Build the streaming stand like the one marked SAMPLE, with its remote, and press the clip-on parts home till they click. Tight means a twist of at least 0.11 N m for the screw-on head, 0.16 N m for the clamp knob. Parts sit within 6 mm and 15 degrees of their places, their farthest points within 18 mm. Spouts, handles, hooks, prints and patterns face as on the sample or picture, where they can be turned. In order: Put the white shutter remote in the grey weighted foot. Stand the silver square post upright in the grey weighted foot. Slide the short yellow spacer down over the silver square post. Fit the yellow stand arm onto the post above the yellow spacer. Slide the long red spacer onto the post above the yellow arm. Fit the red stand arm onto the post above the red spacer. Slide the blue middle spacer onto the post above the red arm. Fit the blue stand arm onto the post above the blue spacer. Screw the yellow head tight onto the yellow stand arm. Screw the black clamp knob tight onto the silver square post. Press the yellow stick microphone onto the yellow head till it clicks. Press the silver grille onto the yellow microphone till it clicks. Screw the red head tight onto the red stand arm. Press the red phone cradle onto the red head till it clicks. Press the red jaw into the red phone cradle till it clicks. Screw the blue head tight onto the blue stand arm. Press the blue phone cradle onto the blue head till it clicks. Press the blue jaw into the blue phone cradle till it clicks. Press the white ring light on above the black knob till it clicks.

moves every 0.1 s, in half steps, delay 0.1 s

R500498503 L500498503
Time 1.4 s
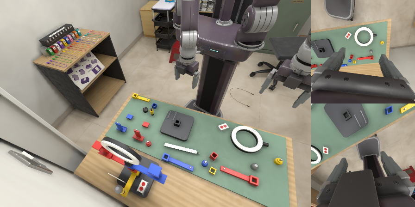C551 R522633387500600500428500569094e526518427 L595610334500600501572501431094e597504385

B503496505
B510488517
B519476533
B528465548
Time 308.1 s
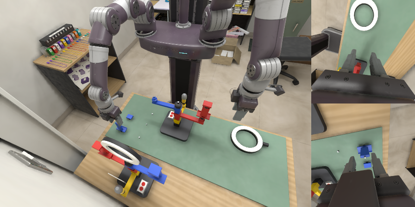C551 R428661351500600500409500542045e445552395 L568635334499600501474501403039e564519373

L513526498
L504508501
L500500503
hold
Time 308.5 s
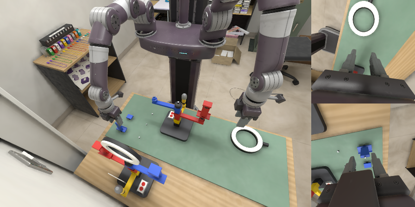C551 R428661351500600500409500542045e445552395 L572642332500600500478500402039e567524369

hold
hold
R499500501 L497498503
R496500502
L497498503
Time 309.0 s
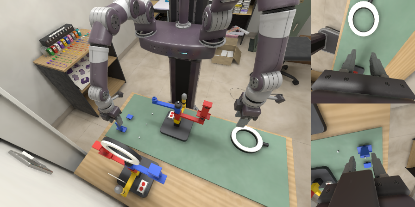C551 R428661351500600500409500542045e445553395 L572643332500600500478500402039e567525369

hold
hold
hold
R500518508
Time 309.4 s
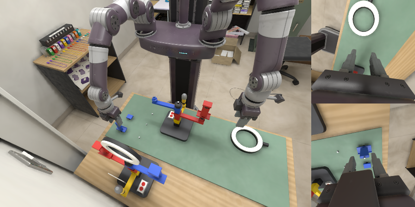C551 R428661351500600500409500542045e445553395 L571643332500600500478500402039e567525369

R499540513500502500500
R498556511
R497560506
R499552504
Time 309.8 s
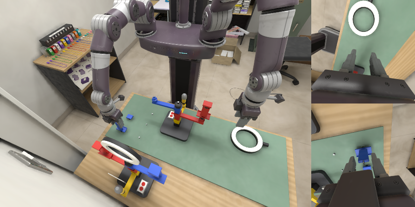C551 R427670352500600500410500543045e444558395 L571643332500600500478500402039e567525369

R500536503
R500516503
R501506501499500501460
R500500503500500500460
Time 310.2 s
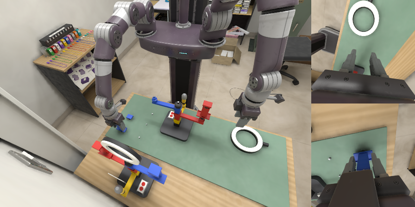C551 R427676352500600500410500543043e444565394 L571643332500600500478500402039e567525369

R500498503500500500471
hold
R500494503
R503476503
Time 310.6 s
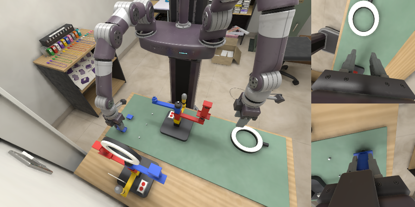C551 R427676352500600500410500543029e444565394 L571643332500600500478500402039e567525369

R510452504
R539430511499502499500
R567416519
R586408523500504497500
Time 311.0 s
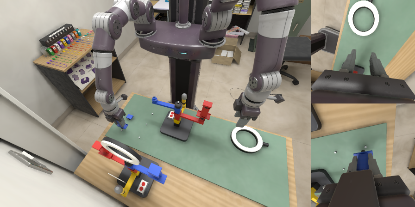C551 R432666353500600499410500544029e446556394 L571643332500600500478500402039e567525369

R593404524
R596402527500502497500
R596402527500502497500
R596402527
